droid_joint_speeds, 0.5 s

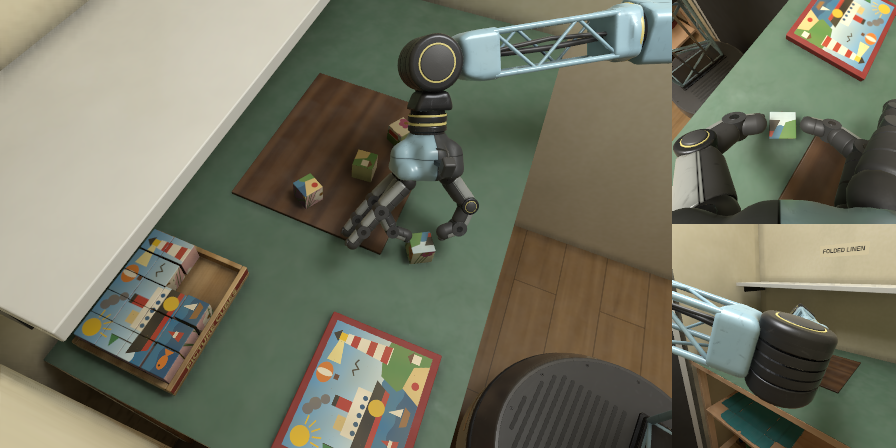R joints 60 106 82 103 -68 83 0, 582 36 60, -39 51 -77, 77 64 3, 41, tips 0 -34 158, 30 125 157, 0 31 160, -30 125 157. Torso joints 621. Camera 482 459 738, 29 -45 -84, -83 -56 1

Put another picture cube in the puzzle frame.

[-0.04, 0.01, -0.03, -0.07, 0.00, 0.03, -0.12, 0.73, 0.000, 0.000, 0.000, 0.000, 0.000, 0.000, 0.000, 0.000, 0.000, 0.000, 0.000, 0.000, 0.000]
